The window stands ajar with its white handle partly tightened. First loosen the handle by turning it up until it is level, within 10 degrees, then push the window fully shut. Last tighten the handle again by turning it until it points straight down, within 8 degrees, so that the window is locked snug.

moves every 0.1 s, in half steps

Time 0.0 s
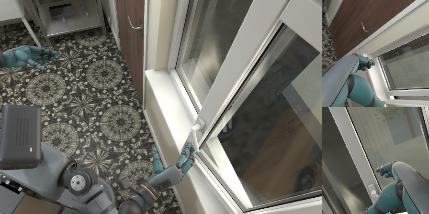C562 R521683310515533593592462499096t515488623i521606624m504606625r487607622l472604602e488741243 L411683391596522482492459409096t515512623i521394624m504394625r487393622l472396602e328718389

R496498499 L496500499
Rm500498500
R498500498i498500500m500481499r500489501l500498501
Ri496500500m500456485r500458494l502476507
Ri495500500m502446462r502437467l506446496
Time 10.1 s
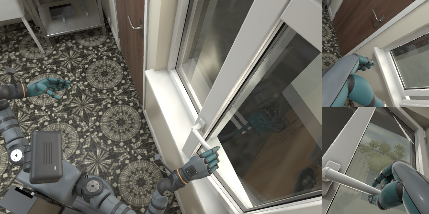C562 R563708317580516558524403493007t513530625i516561626m506544574r490540566l479539559e499777255 L410732391596522482492459409096t515512623i521394624m504394625r487393622l472396602e327768389

R531518536499512504500t508525491
R538510541499516504500t507518493
R542508542497516505500t506516494
R540508539497516505500t506514495
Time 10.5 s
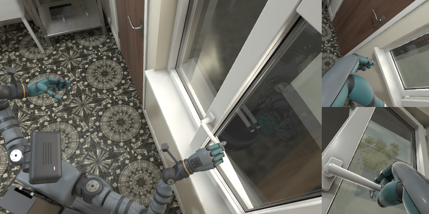C562 R572711324586518548525404491000t516542622i516561626m506544573r490540566l479539559e507781268 L411733391596522482492459409096t515512623i521394624m504394625r487393622l472396602e327768389

R531506530497512505500t505512496
R521504523499510504500t505509496
R513502518498506502500t504506497
R506502515498504502500t504504498m500500502
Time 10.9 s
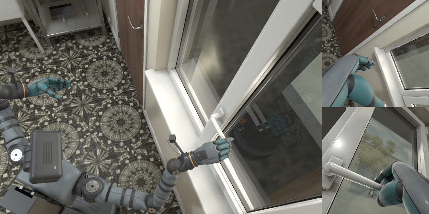C562 R578711327589519541526404489000t517543622i516561626m506543573r490540566l479539559e511783281 L411733391596522482492459409096t515512623i521394624m504394625r487393622l472396602e327768389

Rt503503499m500500502
Rt503502499
R497504510t502500500m500500502
Rt502499500
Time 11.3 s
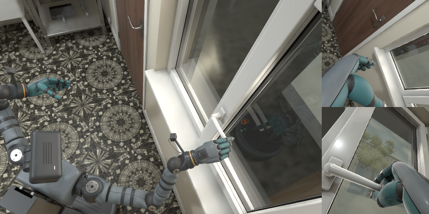C562 R579711328590519540526404488000t517540623i516561626m506543574r490540566l479539559e511783283 L411733391596522482492459409096t515512623i521394624m504394625r487393622l472396602e327768389

Rt501498500m499500502
R505506507t500497500
R507504507t499497501
R507504505t497495502
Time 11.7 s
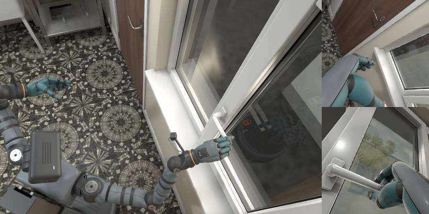C562 R579711329589520540526404489000t518537623i516561626m506543575r490540566l479539559e511783284 L410733391596522482492459409096t515512623i521394624m504394625r487393622l472396602e327768389

R507504503
R504502501t498497501
R502500502m501501500
R502498502
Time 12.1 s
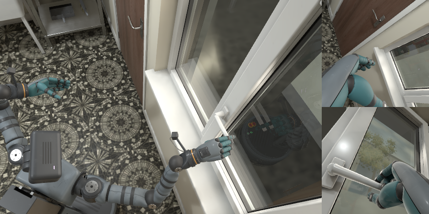C562 R580712330589520540527404489005t515533625i516561626m506543575r490540566l479539559e512783285 L411733391596522481492459409096t515512623i521394624m504394625r487393622l472396602e328767389

R504498501
hold
Rm500500501
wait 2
R502506500m499500502
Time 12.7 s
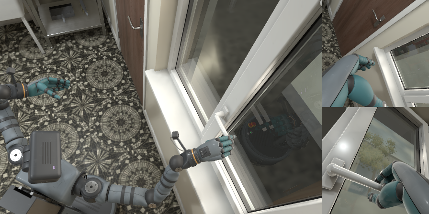C562 R581711330590520540526404489005t515533625i516561626m507544573r490540566l479539559e512783286 L410733391596522481492459409096t515512623i521394624m504394625r487393622l472396602e328768389

R503516504502500502500
R505530507507502503500
R506546513511504507500
R506558517518504510500i500497499
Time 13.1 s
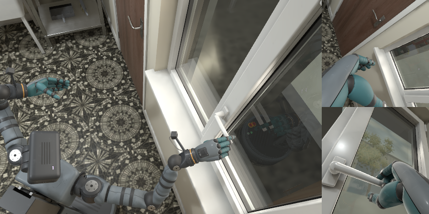C562 R580715330590518539526405484010t515533625i515572627m506544575r490540566l479539559e511785283 L410732391596521481492459409096t515512623i521394624m504394625r487393622l472396602e328768389

R509564523524502515500i500488498
R510566529529500518500i501476497m500499500
R509564535531498518500i502469496m500499499
R506562542533498518500i502465495
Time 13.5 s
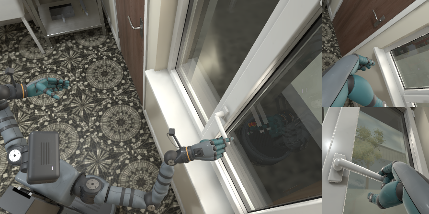C562 R578721332590516542532411466016t515532625i515583627m506544576r490540566l479539559e511790285 L410732390596521481492459409096t515512623i521394624m504394625r487393622l472396602e328768389

R503560548533498520500i503462493m501499499
R499558553533496520500i504459491
R496554559531496518500i505457490
R493550566531496518500i505458489m500501500
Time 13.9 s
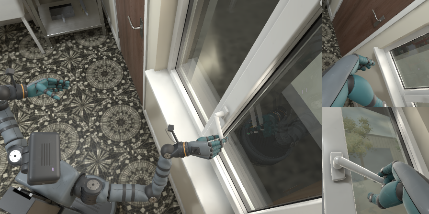C562 R577728337588513545539427444012t515532625i516576627m507542574r490540566l479539559e511796295 L410732390596522481492460409096t515512623i521394624m504394625r487393622l472396602e328768389

R487544577531494516500
R482540583531494516500i502465488
R481534579531494516500
R479528582530494514500m499501502
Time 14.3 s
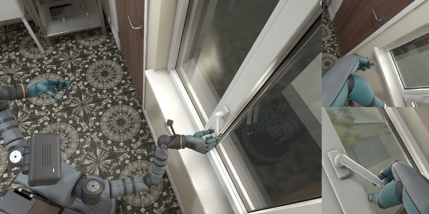C562 R575733344587509549547452426007t515532625i514566626m507543573r490540566l479539559e509799309 L411732390596522482492460409096t515512623i521394624m504394625r487393622l472396602e328768389

R478522584528494512500i506469489
R478516586528494512500
R477508582526494510500m500501503
R479504578521494509500
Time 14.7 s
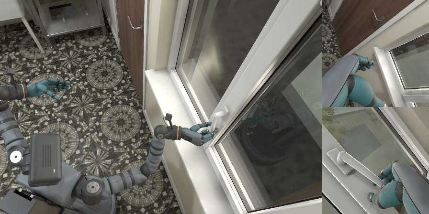C562 R572735351586505550549473417007t515532625i515566626m506543572r490540566l479539559e505798322 L411732390596522482492460409096t515512623i521394624m504394625r487393622l472396602e327768389

R482500569515492506500m500501504
R484498561508492503500
R487496550502494500500m499501505
hold
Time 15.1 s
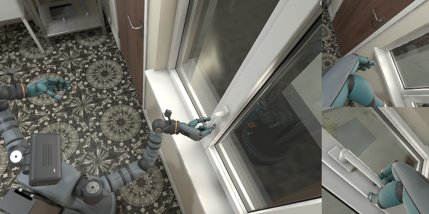C562 R571735357586504551551488415007t515532625i515566626m506543572r490540566l479539559e502796328 L410732390596522482492460409096t515512623i521394624m504394625r487393622l472396602e327768389

Rm499501505
Rm500502505
R493496537t500496500i505473490m500502506
R503496524t500491499i504478491
R511496508t500486499i502485493
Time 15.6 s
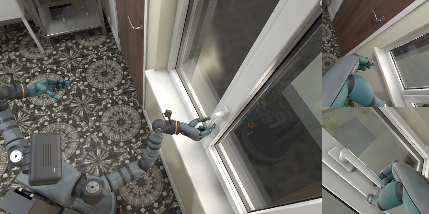C562 R571735357586504551551487415009t515529625i515563625m506543573r490540566l479539559e502797327 L410732390596522482492460409096t515512623i521394624m504394625r487393622l472396602e327768389

R514494496t500483500i501495497
R514494486i500500498
R508496483i499505500m499502507
R497500480i499509501
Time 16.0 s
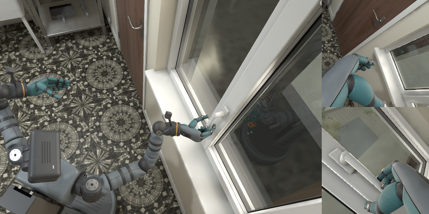C562 R571734355585503553553485416025t515512625i516563622m506543575r490540566l479539559e504797325 L410733391596522482492459409096t515512623i521394624m504394625r487393622l472396602e327767389

R482500472i499513503m500502505
R467498466i499514503
R449496467i500511502m500500499e504512485
R437496469m500500497
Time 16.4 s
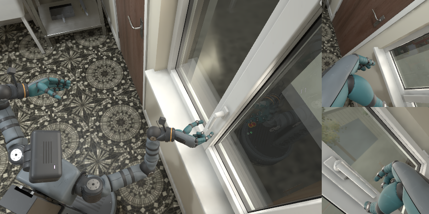C562 R565734349585503553553485416035t515512625i515579626m506545579r490540566l479539559e505800322 L411732391596522481491459409096t515512623i521394624m504394625r487393622l472396602e328767389

R438498472i500503500m500500497
R444498478m500499498
R455498482m500498497
R468498486
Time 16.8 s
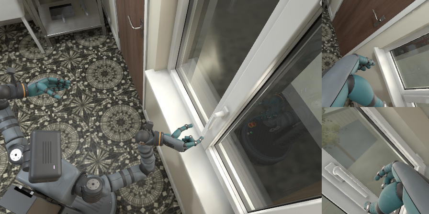C562 R552734344585503553553485416036t515512625i515582626m506544575r490540566l479539559e504801322 L410733391596522481492459409096t515512623i521394624m504394625r487393622l472396602e327767389

R482498490
hold
hold
hold
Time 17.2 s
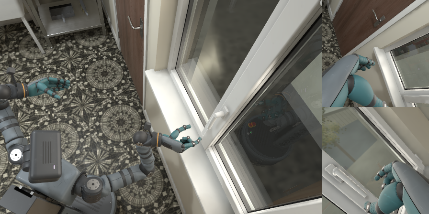C562 R551734343585504553553485416036t515512625i515582626m506543574r490540566l479539559e504801322 L410733391596522481492459409096t515512623i521394624m504394625r487393622l472396602e327767389

hold
hold
hold
R498500498
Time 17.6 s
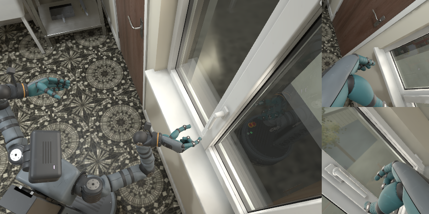C562 R551734343585503553553485416036t515512625i515582626m506543574r490540566l479539559e504801322 L410733391596522481492459409096t515512623i521394624m504394625r487393622l472396602e327767389

hold
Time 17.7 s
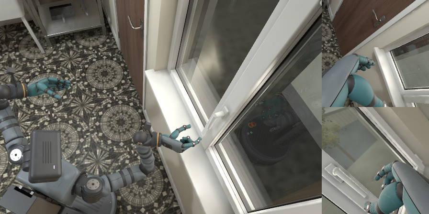C562 R551734343585503553553485416036t515512625i515582626m506543574r490540566l479539559e504801322 L410733391596522482492459409096t515512623i521394624m504394625r487393622l472396602e327767389

hold
hold
hold
L498500498
done
